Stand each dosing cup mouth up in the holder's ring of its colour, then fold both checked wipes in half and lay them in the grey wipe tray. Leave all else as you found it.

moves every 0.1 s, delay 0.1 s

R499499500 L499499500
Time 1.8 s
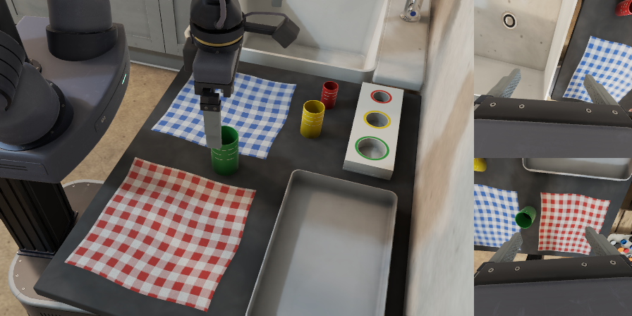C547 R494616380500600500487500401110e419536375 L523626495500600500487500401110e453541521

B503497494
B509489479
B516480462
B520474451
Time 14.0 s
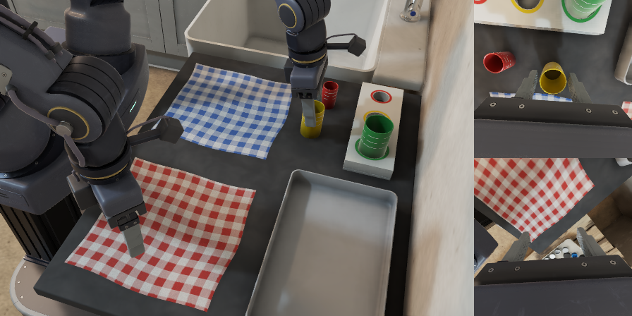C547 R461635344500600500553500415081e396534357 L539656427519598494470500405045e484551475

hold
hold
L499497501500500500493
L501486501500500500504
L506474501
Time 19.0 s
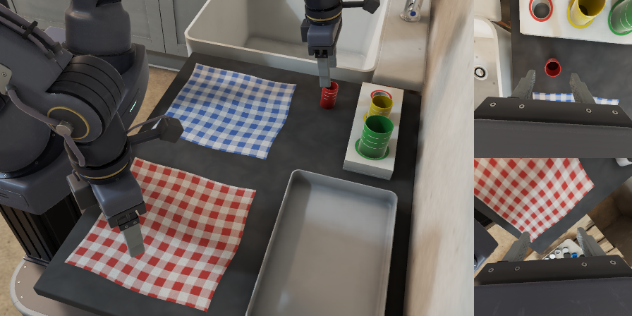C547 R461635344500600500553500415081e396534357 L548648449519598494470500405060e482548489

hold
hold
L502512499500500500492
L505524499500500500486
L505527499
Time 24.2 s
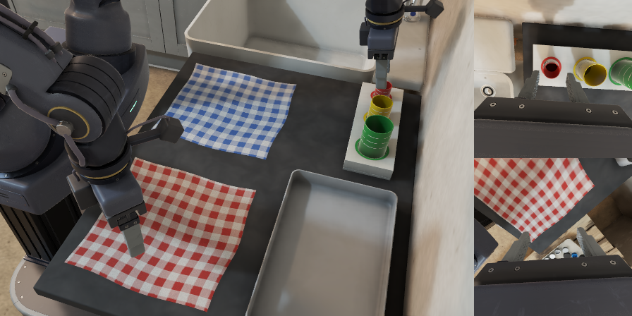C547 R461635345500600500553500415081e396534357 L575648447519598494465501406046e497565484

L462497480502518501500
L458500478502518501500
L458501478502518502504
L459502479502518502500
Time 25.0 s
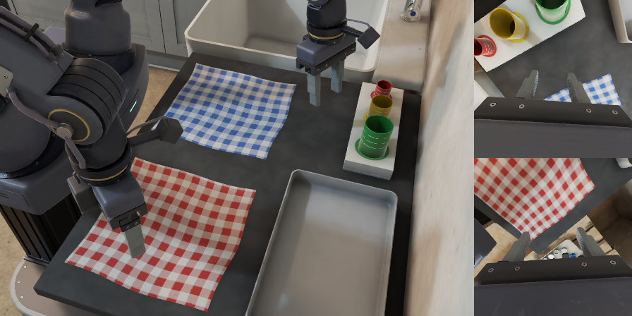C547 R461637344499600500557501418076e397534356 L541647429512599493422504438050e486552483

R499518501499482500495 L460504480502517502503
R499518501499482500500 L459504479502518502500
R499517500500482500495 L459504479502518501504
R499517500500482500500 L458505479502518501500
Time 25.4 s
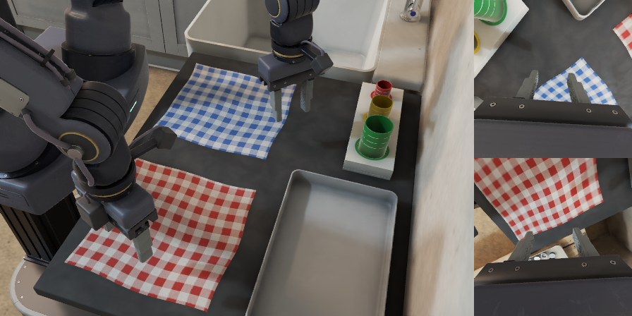C547 R461645344500600500577500436067e402535354 L524649419507600493408504461050e484550479

R499517500500483500496 L460505480502517501500
R500517501500483499500 L459505480502518501500
R500516501500484499500 L458504479502518502500
R499510501500490500500 L458504479503518502500
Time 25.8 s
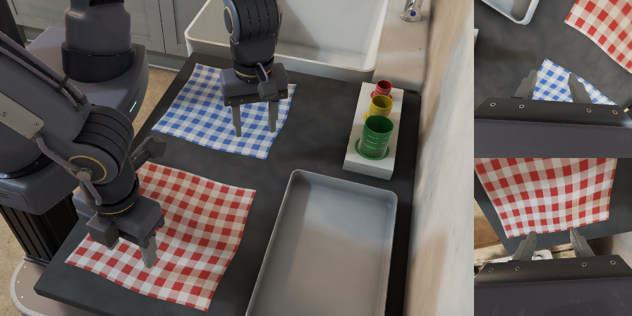C547 R461653344500600500591500459058e407538350 L506652409505600495401504488054e482549473

L460505480502518501503
L459505480502518501500
L460504481502517501504
L467503483502515501500
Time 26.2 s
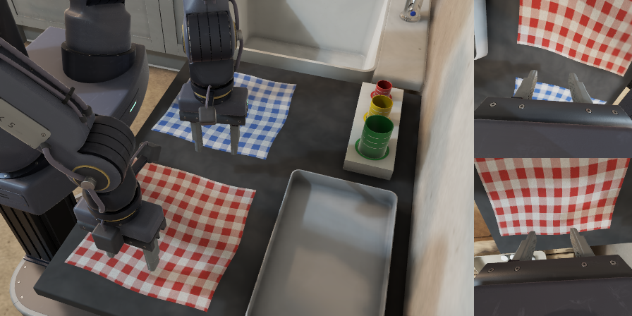C547 R461656344500600500595500468058e409539349 L488654399501600498401502516054e480550464

L475503488501511501500
L486502494500506501500e502505493
hold
hold
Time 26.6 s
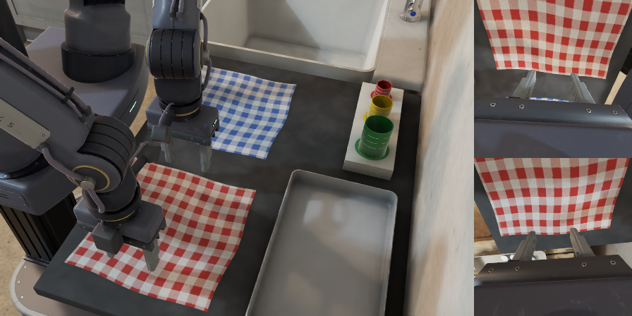C547 R461656344500600500595500467058e409539349 L477656393500600500405500533058e479552457

hold
R499512501 L500512501
R499524500 L500524500
R500525500 L500525500
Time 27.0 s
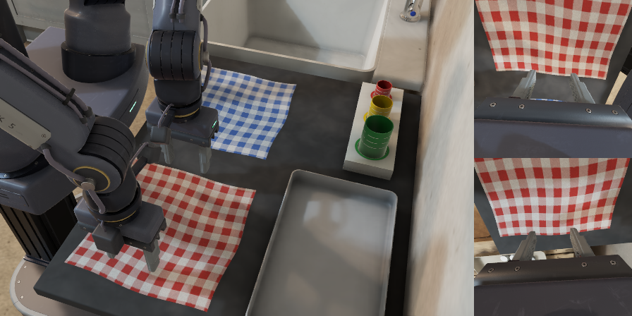C547 R461658344500600500595500467058e410539348 L478658393500600500406500533058e480553457

R500520500 L500520500
R499514501 L499515501
R499510501 L499510501
R499505501 L500504501
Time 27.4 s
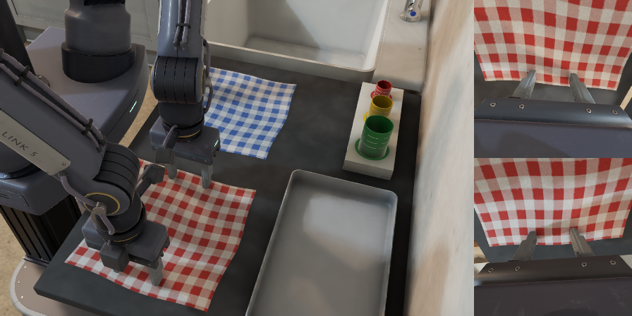C547 R461667344500600500595500467058e417543345 L478667393500600500406500533058e482557452

R500502501500500500490 L500502501500500500490
R500502502500500500490 L500502502500500500490
R500502503500500500490 L501502503500500500490
hold
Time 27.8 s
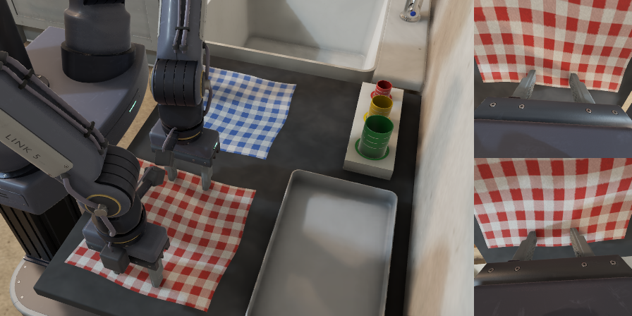C547 R461668344500600500594500467058e418544345 L478668393500600500406500533058e482558452

hold
R500502502500500500490
R500502502500500500490
R500502502501500500490 L500502503501500500490
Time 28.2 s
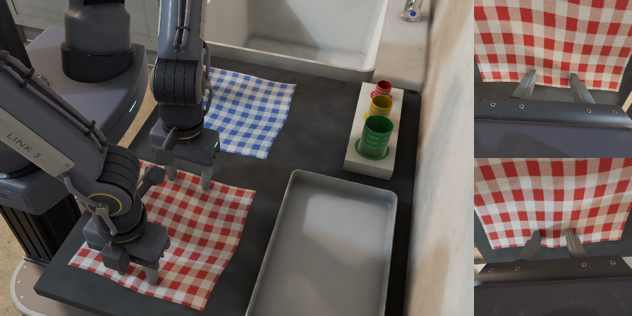C547 R461668344500600499594500467041e419544345 L478668393500600499406500533056e482558452

R500502502501500499490 L500502503501500500490
R499502502500500499490 L500502503500500500490
L500502502500500500490
R500502502500500500490 L500502502500500500490
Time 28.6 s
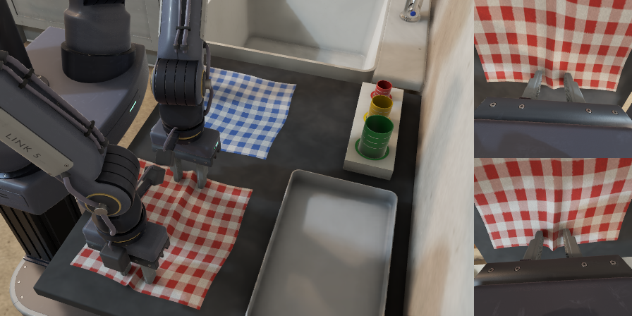C547 R461668344500600500594500467032e418543345 L478668393500600500406500533038e482558452

R501502502500500500490 L500502502500500500490
R501502501500499500490 L499502502500500500490
R500502501501499499490 L500502502501500500490
R499502501501500499493 L500502502501500500490
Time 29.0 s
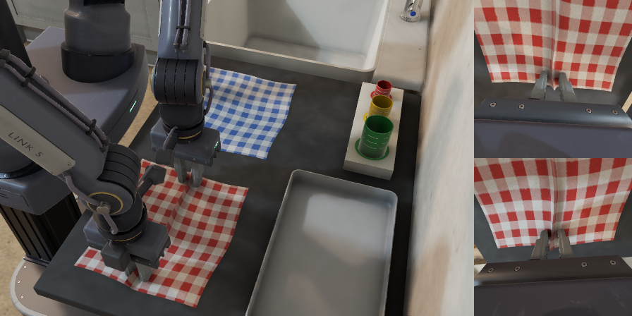C547 R461668344500600499595500468014e419544345 L478668393500600499406500533020e482558452

R500502501500500500493 L500502502500499500493
L499502502500499500495
R500502501 L499502502500500500500
R500502501500500499495
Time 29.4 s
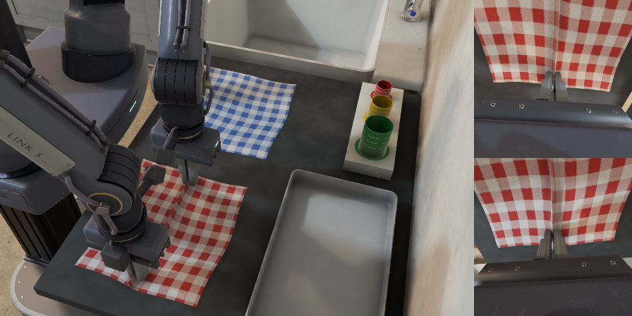C547 R461668344499600500595500468005e419544345 L478668393500600500405500532003e482558452

R500498501 L499498502
R499489501 L499489502
R499480501 L499480501
R498477502 L498477501
